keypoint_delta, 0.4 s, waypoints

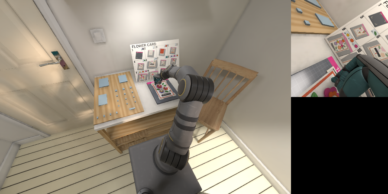R 86 537 594, -3 100 4, -56 -5 83, 0, tips 18 37 68, 15 40 105, 5 36 62. Base. Head -18 50. Camera 578, 0 77 64, 100 0 0

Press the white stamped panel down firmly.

R569499539t500501500i500501500m500500500 B500500500 E501500
